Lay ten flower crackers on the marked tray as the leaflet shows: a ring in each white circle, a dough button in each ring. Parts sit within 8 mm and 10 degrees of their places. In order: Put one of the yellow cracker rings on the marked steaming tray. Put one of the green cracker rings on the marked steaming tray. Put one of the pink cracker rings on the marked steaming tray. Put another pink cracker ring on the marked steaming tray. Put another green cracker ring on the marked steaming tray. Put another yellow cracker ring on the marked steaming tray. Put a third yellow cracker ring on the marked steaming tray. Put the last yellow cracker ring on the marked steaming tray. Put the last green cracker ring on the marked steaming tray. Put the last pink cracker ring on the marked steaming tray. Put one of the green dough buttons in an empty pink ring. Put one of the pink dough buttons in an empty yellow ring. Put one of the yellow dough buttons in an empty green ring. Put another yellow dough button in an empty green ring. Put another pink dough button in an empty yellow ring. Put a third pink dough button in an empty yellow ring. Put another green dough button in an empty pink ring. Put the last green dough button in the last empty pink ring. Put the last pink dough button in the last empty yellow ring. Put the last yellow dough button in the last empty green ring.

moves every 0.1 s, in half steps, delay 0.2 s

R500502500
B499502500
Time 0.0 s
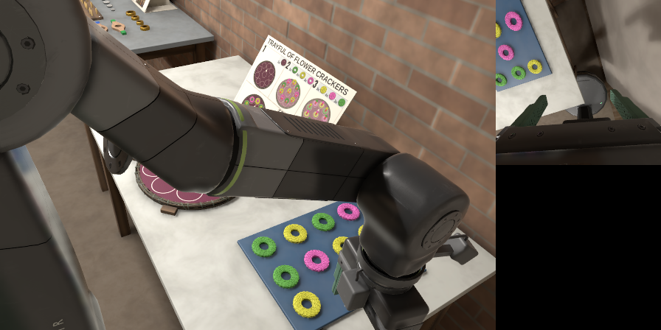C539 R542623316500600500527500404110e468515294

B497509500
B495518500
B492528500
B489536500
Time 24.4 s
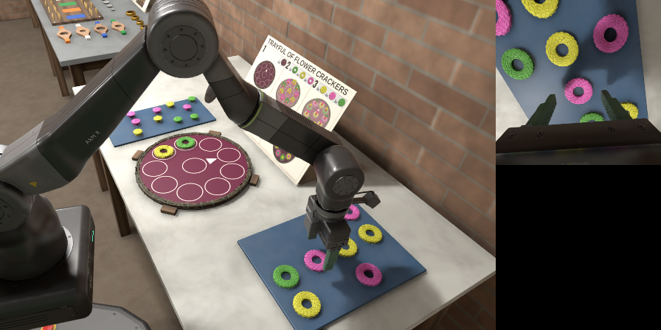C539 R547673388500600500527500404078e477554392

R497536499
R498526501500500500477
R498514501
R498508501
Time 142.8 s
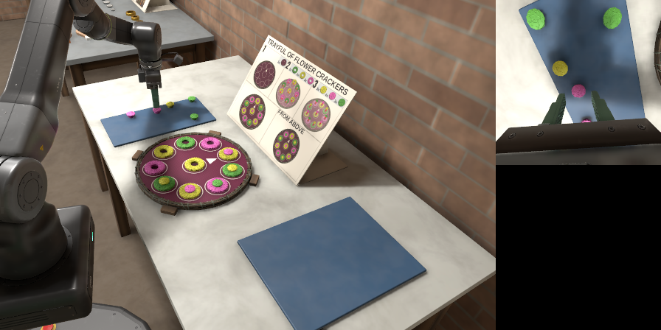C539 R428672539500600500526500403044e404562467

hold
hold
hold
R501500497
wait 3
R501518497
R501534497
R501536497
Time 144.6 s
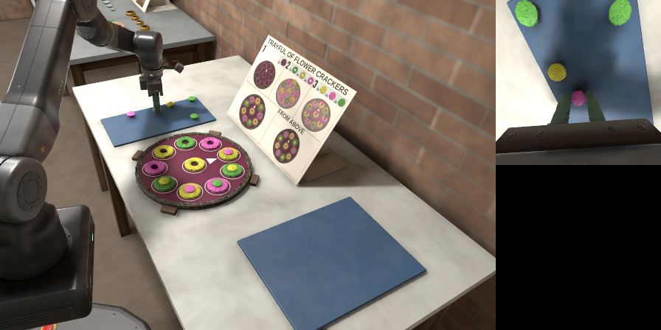C539 R428679539500600500526500403025e404566469

hold
R502482495
R507460489
R518440468
R531436441
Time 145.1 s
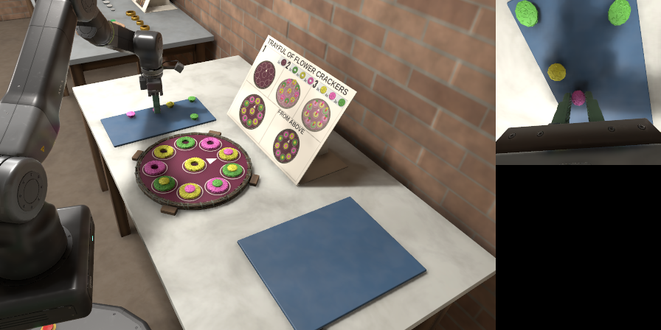C539 R429676539500600500526500403024e405563467

R546448418
R554470405
R556488400500500500500
R556494400
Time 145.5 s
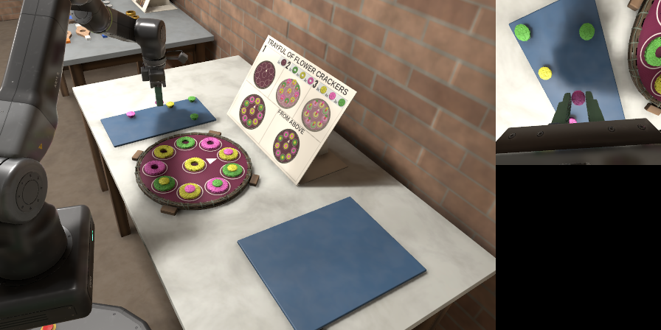C539 R436665526500600500526500403024e409549456

R556498400
R557500397
R557502397
R558506399
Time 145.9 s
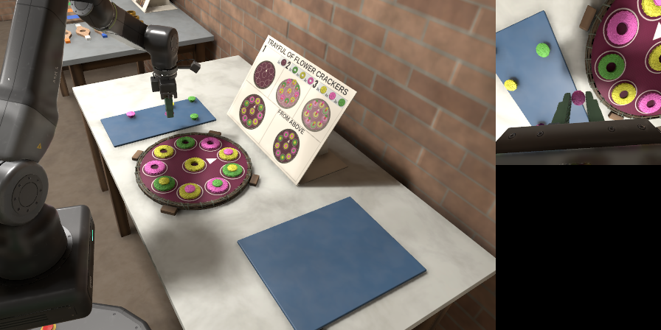C539 R448663505500600501526501403024e415540445

R556510400
R555516402
R551522408
R545530421
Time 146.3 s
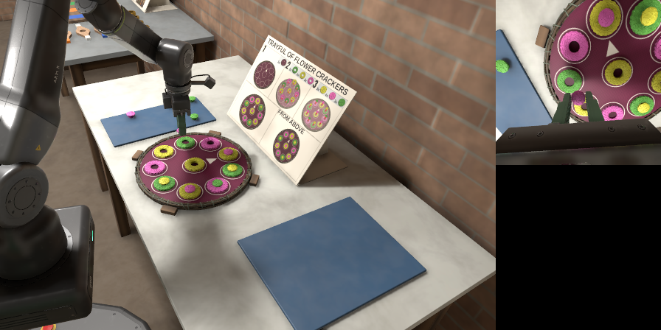C539 R460665483500600501526501403024e423535436

R531530446
R516526468
R506516487
hold
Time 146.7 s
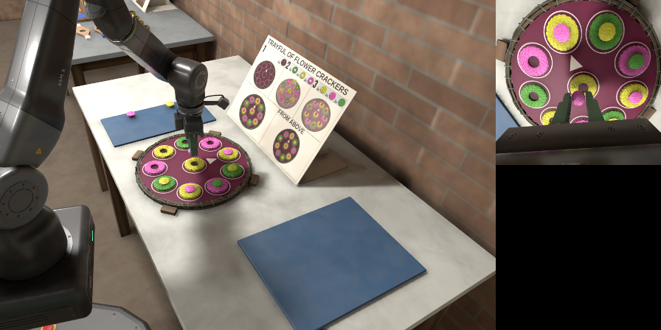C539 R468670469500600501526501403024e429536434

hold
hold
hold
hold
hold
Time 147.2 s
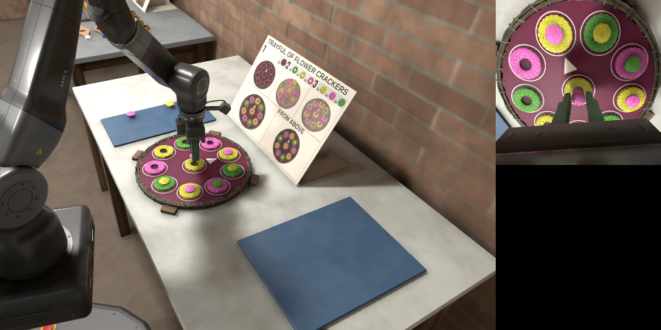C539 R469671468500600500526500403024e429537434

R498502501
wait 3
R501512497
R501522497
R499524498
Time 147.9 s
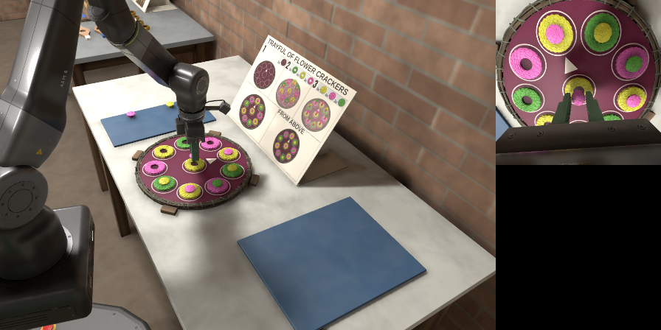C539 R469672468500600500526500403024e429537434

R499520498
R499516498
R500512500500500500514
R500508500
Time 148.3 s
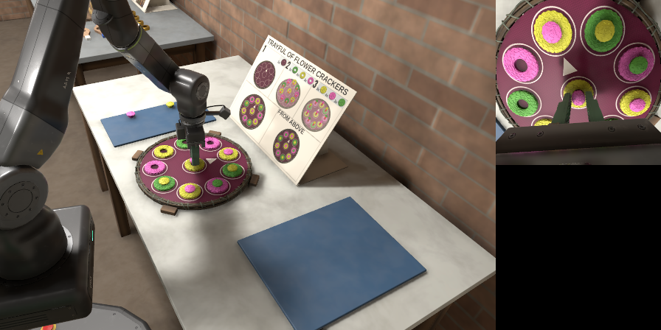C539 R469676468500600500526500403024e431539437

hold
hold
hold
hold
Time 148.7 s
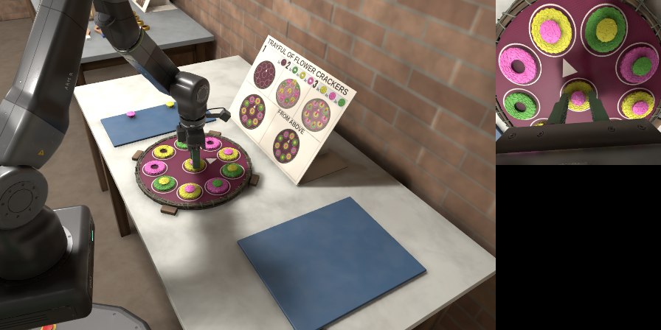C539 R469677468500600500526500403038e431540437

R498484501
R498466507500500500506
R495450532
R493446560
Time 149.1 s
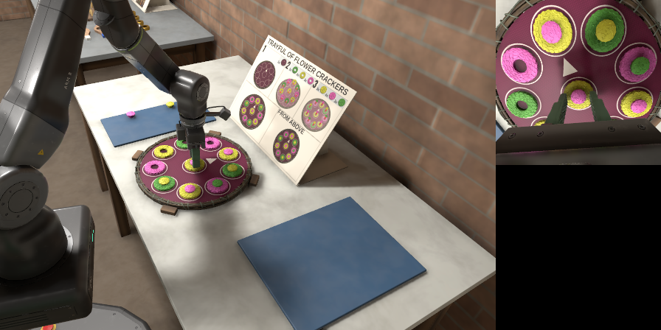C539 R469674469500600500526500403044e430538436

R490458585
R488476599
R486492604
R486498604
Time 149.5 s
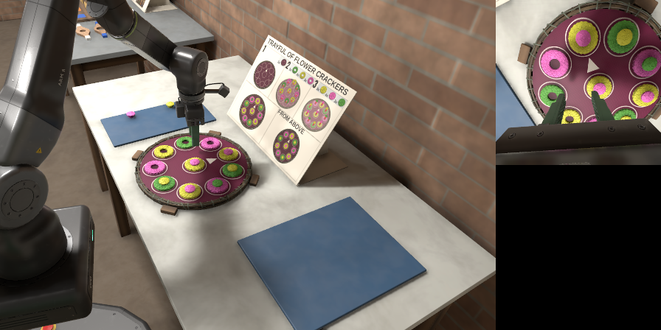C539 R467665485500600500526500403044e425538438

R486500604
R487504606
R489510605
R487516601
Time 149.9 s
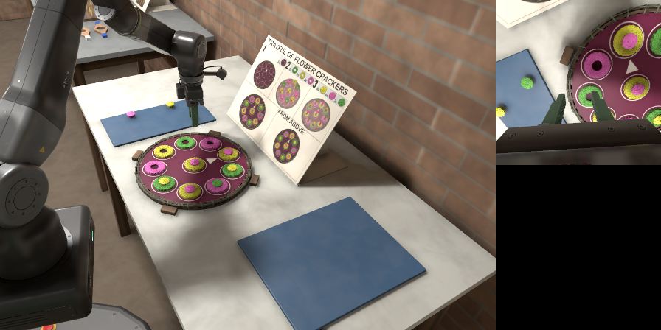C539 R464664508500600499526499403044e423547450

R489522590
R491530576
R493530550
R495524527
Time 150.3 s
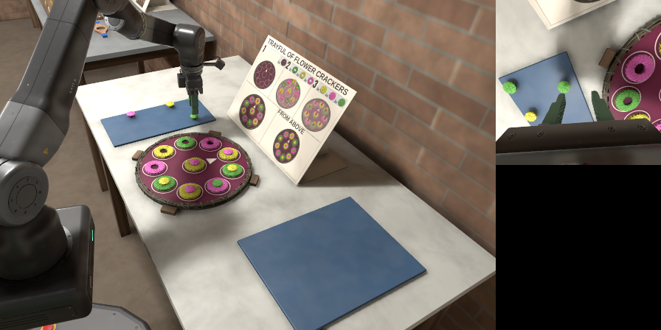C539 R462669528500600499526499403044e422560461

R499512509
hold
hold
hold
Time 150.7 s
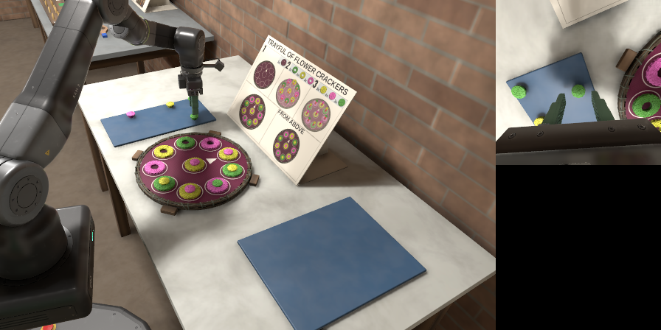C539 R461672532500600500526500403044e422564464

hold
hold
R501500497
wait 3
R499518498
R499534498
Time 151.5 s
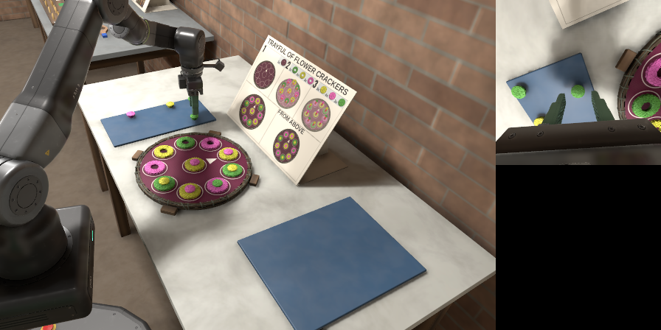C539 R461672531500600500526500403044e422564464

R499536498
R499524498502500499479
R499514498
hold
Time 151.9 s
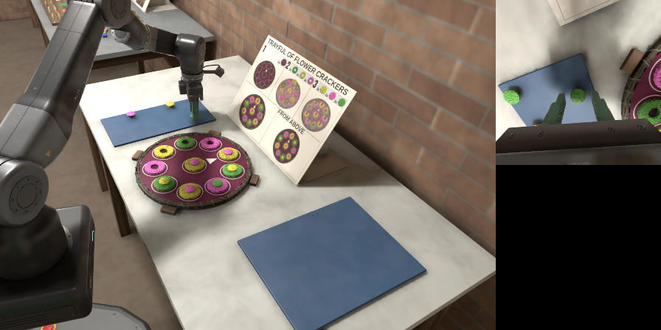C539 R461678531500600500526500403044e423567466

hold
hold
hold
hold
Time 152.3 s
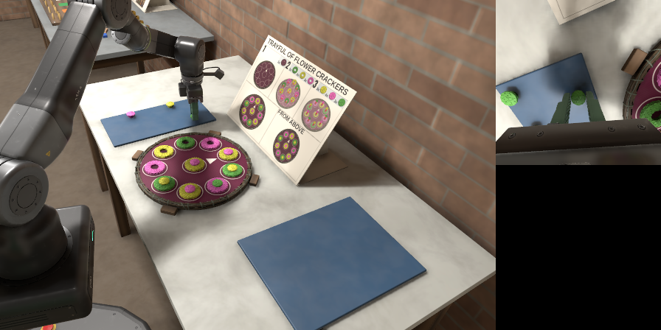C539 R461679531500600500526500403025e423567466

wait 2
R499486496
R499468492
R492446473
R485438448
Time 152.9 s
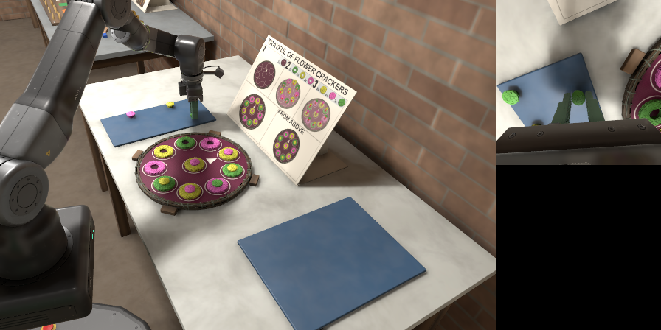C539 R461675531500600501526501403024e423565464

R477448423
R473468407
R470484400
R470492400
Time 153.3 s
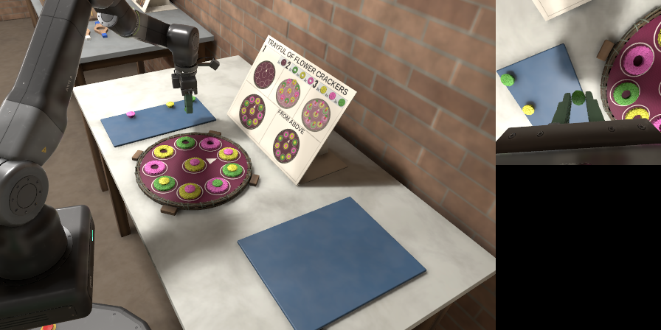C539 R457665517500600501526501403024e419549453

R470498398
R470500398
R470502398
R470506400
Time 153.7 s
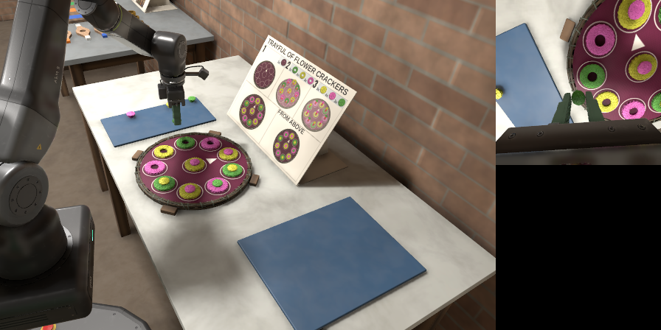C539 R451664495500600501526501403024e416538442

R470510400
R471516402
R475524411
R479528427
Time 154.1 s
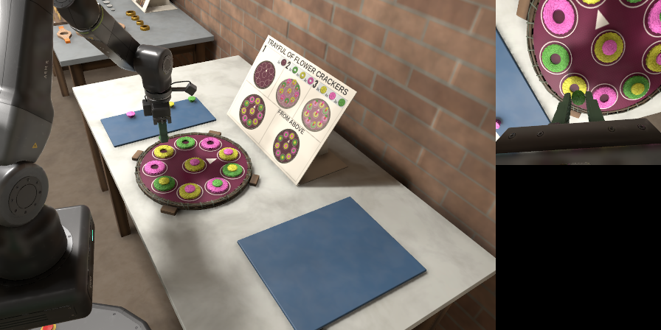C539 R444666474500600501526501403024e413531432

R485528450
R492522473
R498514488
hold
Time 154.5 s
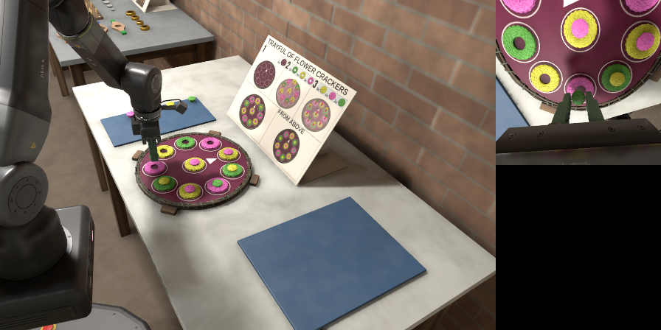C539 R441671463500600501526501403024e413530431

R499502498
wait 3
R500502500
R501504502
hold
hold
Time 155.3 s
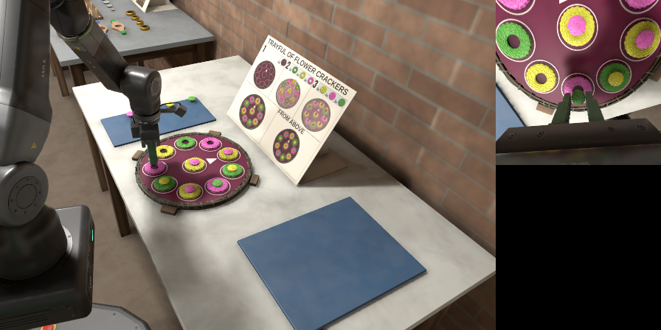C539 R441671463500600500526500403024e413530432

hold
R497510499
R495520498
R496524500
R498520501
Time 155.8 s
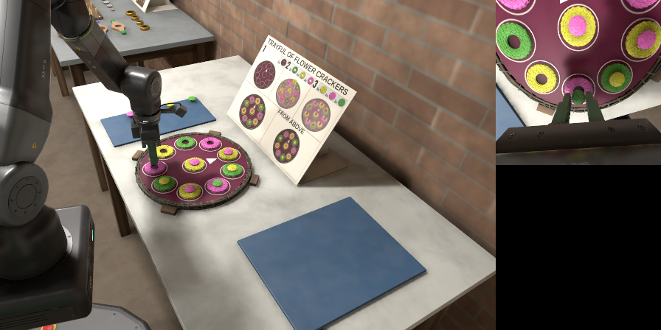C539 R441673463500600500526500403024e413531433

R500516500
R501512497500500500513
R501508497
hold
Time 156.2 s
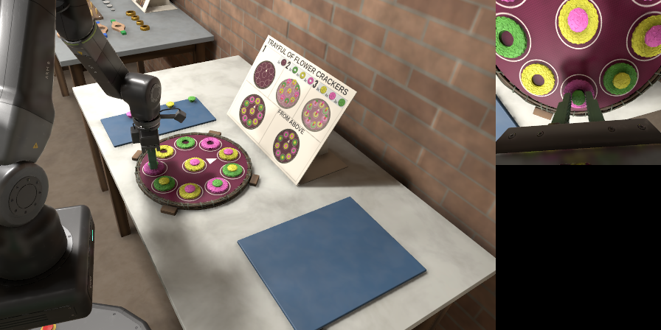C539 R440677463500600500526500403024e414534436

hold
hold
hold
R499484503
R501466508500500500507
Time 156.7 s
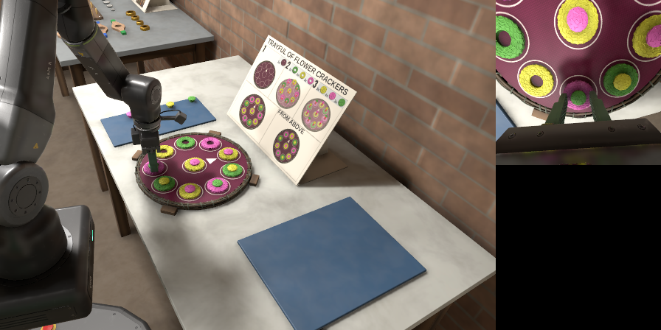C539 R440677463500600500526500403037e414534437

R505450535
R510444560
R513454585
R515472597
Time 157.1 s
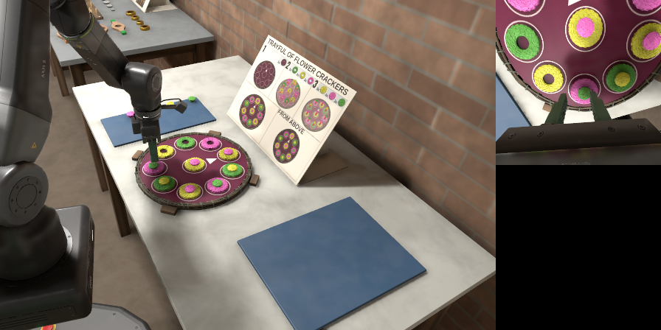C539 R441667470500600500526500403044e412530431

R516486605
R517492607
R517496607
R516498605
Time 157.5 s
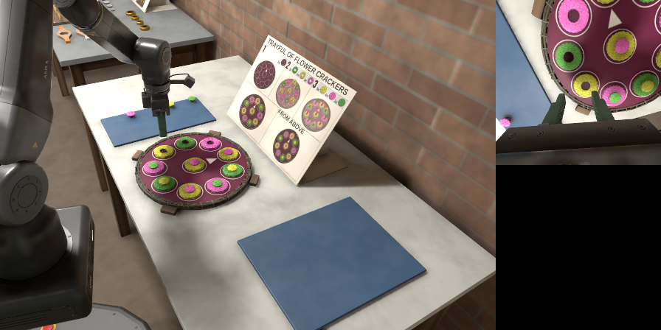C539 R445663492500600500526500403044e412535439

R516500605
R516502605
R516504605
R516504605
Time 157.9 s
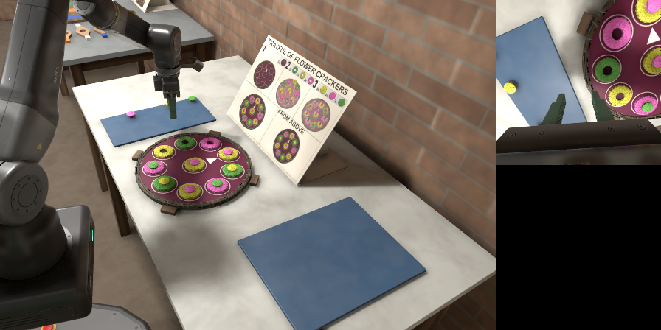C539 R448662515500600500526500403044e414546451

R516506605
R518510604
R518514604
R518518602
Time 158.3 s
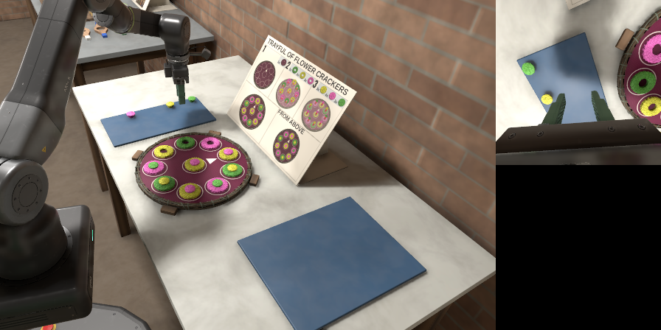C539 R452663537500600499526499403044e416561464

R514526593
R512532577
R508530550
R504524528
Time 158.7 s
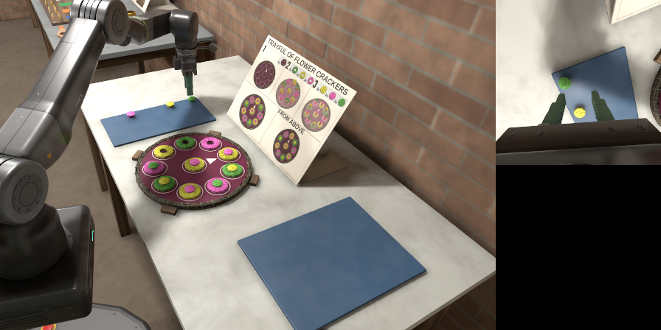C539 R455669557500600499526499403044e419586476

R502512512
hold
R499500498
hold
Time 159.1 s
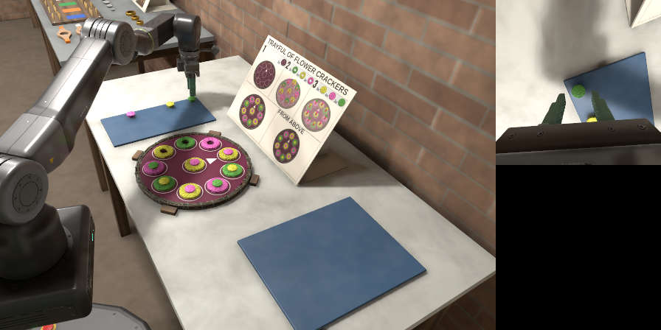C539 R456672561500600500526500403044e419594478

hold
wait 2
R499498496
hold
hold
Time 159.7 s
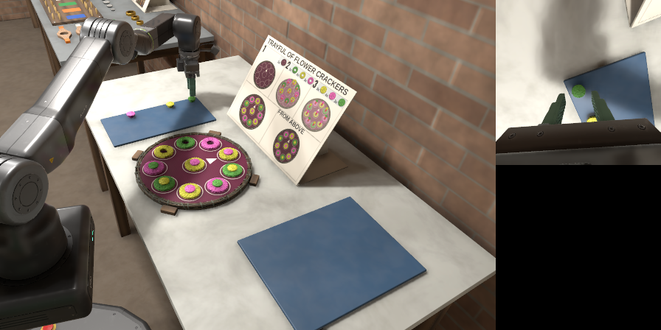C539 R456672561500600500526500403044e419593478

hold
R502518499
R502536499
R499538498
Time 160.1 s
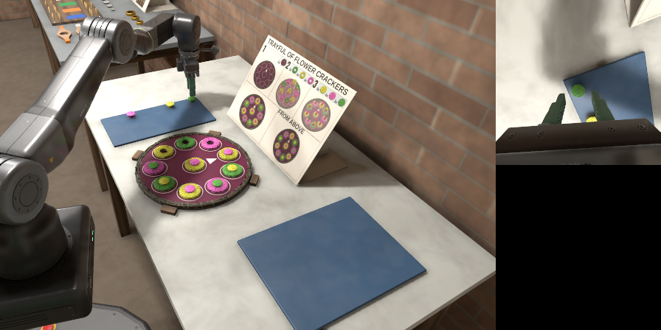C539 R456672561500600500526500403044e419594478

R499524498500500500479
R499512498
hold
R499502498
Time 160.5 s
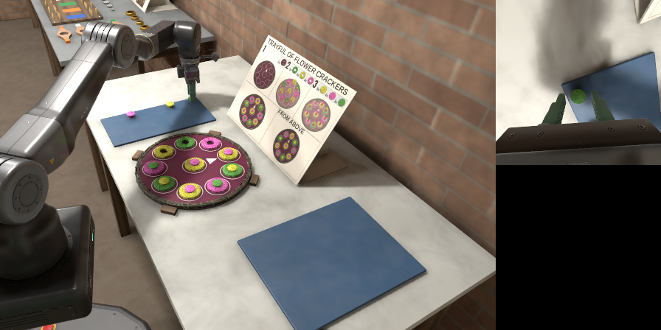C539 R456678561500600500526500403044e419597479

hold
hold
hold
hold
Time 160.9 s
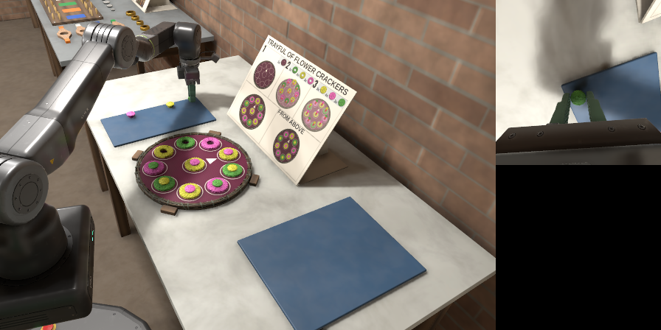C539 R456679561500600500526500403026e419597479

hold
R500482496
R502460489
R512440463
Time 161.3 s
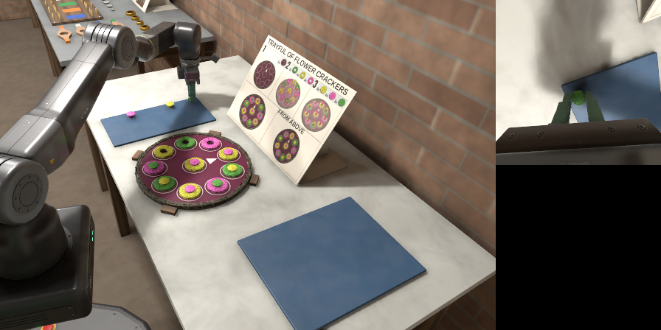C539 R456678561500600500526500403024e419596479

R520434435
R530448409
R533472395
R537488390
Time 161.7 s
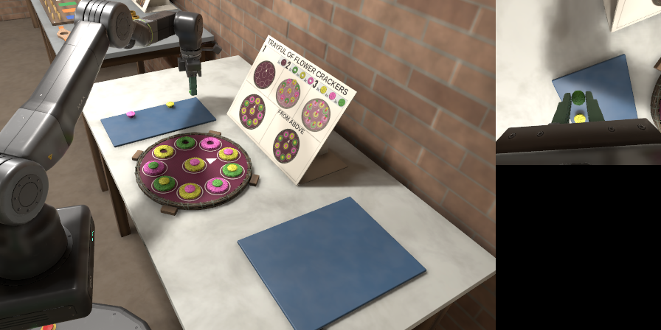C539 R460665549500600500526500403024e421575471

R536494388
R536500388
R535502388
R536506388
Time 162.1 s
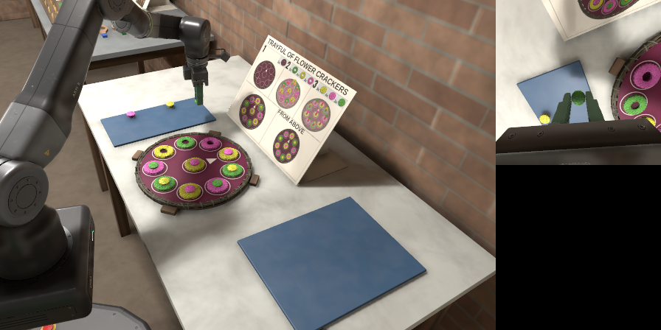C539 R468664526500600501526501403024e425557458

R535512390
R533522400
R529528412
R520530439
